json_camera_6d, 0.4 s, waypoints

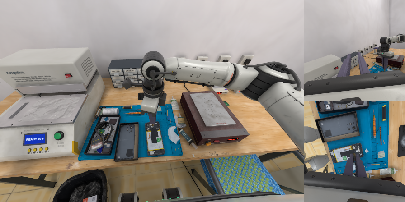R 5 86 457, 0 70 72, 26 -69 67, 9. L -370 -52 226, 62 -57 54, 79 44 -43, 24. Base. Head -5 46. Camera 480, 0 -70 -72
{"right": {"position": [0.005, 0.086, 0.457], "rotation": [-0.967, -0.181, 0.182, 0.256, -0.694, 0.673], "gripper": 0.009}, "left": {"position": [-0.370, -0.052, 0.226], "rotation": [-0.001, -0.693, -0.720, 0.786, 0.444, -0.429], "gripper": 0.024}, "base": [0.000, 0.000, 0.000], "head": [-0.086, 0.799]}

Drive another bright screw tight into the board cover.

{"right": {"position": [0.005, 0.088, 0.458], "rotation": [-0.342, -0.672, 0.657, 0.940, -0.241, 0.242], "gripper": 0.000}, "left": {"position": [-0.370, -0.052, 0.227], "rotation": [-0.001, -0.694, -0.720, 0.786, 0.444, -0.430], "gripper": 0.024}, "base": [0.000, 0.000, 0.000], "head": [-0.086, 0.798]}
